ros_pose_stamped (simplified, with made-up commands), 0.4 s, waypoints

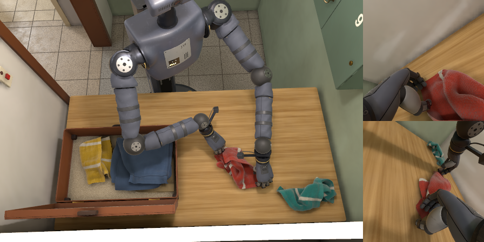R 459 -1 19, -3 -5 -100, 93 36 -4, 28, tips 16 25 125, 21 68 125, 4 68 125, -13 68 122, -27 71 109. L 704 68 29, 1 0 -100, -93 36 -1, 34, tips 15 -22 124, 21 -72 125, 4 -71 125, -13 -72 122, -27 -74 109. Base. Camera 715 -332 1402, -31 17 -94, 53 85 -2
right_pose: {position: {x: 0.4592, y: -0.0012, z: 0.0186}, orientation: {x: 0.566, y: 0.824, z: -0.029, w: 0.004}}
right_gripper: {position: 0.0279}
right_thumb: {thumb_x: 0.0156, thumb_y: 0.0252, thumb_z: 0.1249}
right_index: {index_x: 0.0208, index_y: 0.0680, index_z: 0.1252}
right_middle: {middle_x: 0.0035, middle_y: 0.0683, middle_z: 0.1251}
right_ring: {ring_x: -0.0125, ring_y: 0.0684, ring_z: 0.1216}
right_little: {little_x: -0.0274, little_y: 0.0706, little_z: 0.1095}
left_pose: {position: {x: 0.7042, y: 0.0681, z: 0.0293}, orientation: {x: -0.567, y: 0.824, z: -0.004, w: 0.004}}
left_gripper: {position: 0.0344}
left_thumb: {thumb_x: 0.0148, thumb_y: -0.0220, thumb_z: 0.1241}
left_index: {index_x: 0.0208, index_y: -0.0717, index_z: 0.1254}
left_middle: {middle_x: 0.0037, middle_y: -0.0711, middle_z: 0.1253}
left_ring: {ring_x: -0.0126, ring_y: -0.0717, ring_z: 0.1220}
left_little: {little_x: -0.0274, little_y: -0.0735, little_z: 0.1089}
base: {forward: 0.0000, left: 0.0000, turn_left: 0.000}

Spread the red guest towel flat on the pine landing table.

right_pose: {position: {x: 0.4583, y: -0.0015, z: 0.0158}, orientation: {x: 0.566, y: 0.824, z: -0.030, w: 0.002}}
right_gripper: {position: 0.0284}
right_thumb: {thumb_x: 0.0156, thumb_y: 0.0248, thumb_z: 0.1248}
right_index: {index_x: 0.0211, index_y: 0.0680, index_z: 0.1260}
right_middle: {middle_x: 0.0045, middle_y: 0.0693, middle_z: 0.1251}
right_ring: {ring_x: -0.0133, ring_y: 0.0686, ring_z: 0.1209}
right_little: {little_x: -0.0273, little_y: 0.0708, little_z: 0.1095}
left_pose: {position: {x: 0.7050, y: 0.0678, z: 0.0144}, orientation: {x: -0.567, y: 0.824, z: -0.004, w: 0.004}}
left_gripper: {position: 0.0345}
left_thumb: {thumb_x: 0.0149, thumb_y: -0.0218, thumb_z: 0.1241}
left_middle: {middle_x: 0.0038, middle_y: -0.0709, middle_z: 0.1253}
left_ring: {ring_x: -0.0126, ring_y: -0.0718, ring_z: 0.1219}
